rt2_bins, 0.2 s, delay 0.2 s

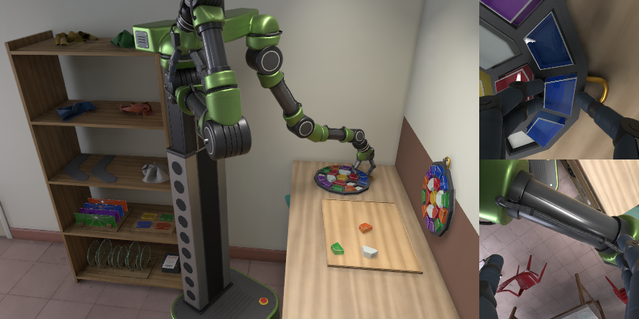R 232 -343 1566, 0 0 -100, 100 0 0, 126, tips 0 -75 146, 12 74 147, -12 74 147. L 377 722 837, 0 0 -100, 73 69 0, 35, tips 0 28 145, 12 -25 146, -12 -25 146. Base. Camera 981 -1061 1855, -56 69 -46, 78 62 -2

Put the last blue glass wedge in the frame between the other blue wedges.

0 128 128 128 128 128 128 0 128 128 128 128 128 128 128 128 128 131 119 141 127 129 123 163 128 130 128 128 125 128 128 125 128 128 128 128
